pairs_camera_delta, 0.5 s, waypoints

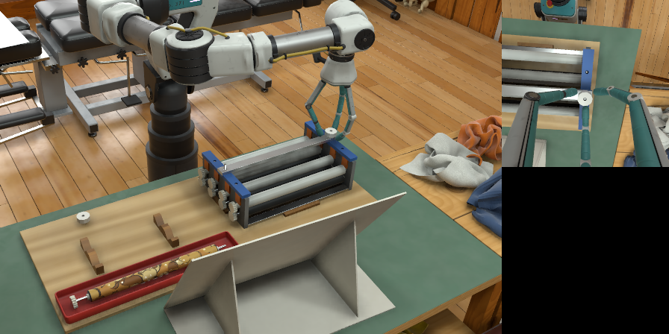R 199 -88 1574, -4 81 58, 100 -2 10, 37, tips 0 -25 200, 22 13 200, -21 13 200. Base. Camera 958, 4 -81 -58

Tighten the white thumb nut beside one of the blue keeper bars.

position x=-1 y=+0 z=+0 rotation rx=-1.9 ry=+33.8 rz=+24.5 grip=-27 thumb thumb_x=+0 thumb_y=+9 thumb_z=+0 index index_x=-8 index_y=-5 index_z=+0 middle middle_x=+6 middle_y=-5 middle_z=+0 | base forward=+0 left=+0 turn_left=+0.0
